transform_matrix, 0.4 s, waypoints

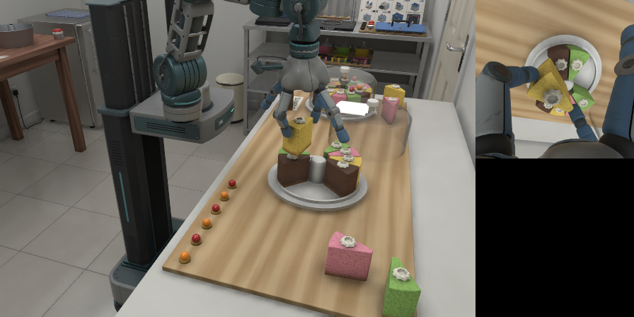R 481 -295 195, 3 7 -100, 50 86 8, 69, tips 0 -44 157, 115 0 145, 0 44 157, -115 0 145. Base. Camera 619 -1132 574, -28 82 -49, 95 33 0
matrix: -0.867 0.498 0.029 0.481 0.498 0.864 0.071 -0.295 0.011 0.076 -0.997 0.195; gripper: 0.069; thumb: 0.000 -0.044 0.157; index: 0.115 0.000 0.145; middle: 0.000 0.044 0.157; ring: -0.115 0.000 0.145
base: 0.000 0.000 0.000

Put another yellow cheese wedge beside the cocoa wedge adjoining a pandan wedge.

matrix: -0.866 0.499 0.035 0.488 0.501 0.863 0.062 -0.313 0.001 0.071 -0.997 0.175; gripper: 0.055; thumb: 0.000 -0.042 0.157; index: 0.115 0.000 0.146; middle: 0.000 0.041 0.157; ring: -0.116 0.000 0.145
base: 0.001 0.000 -0.001
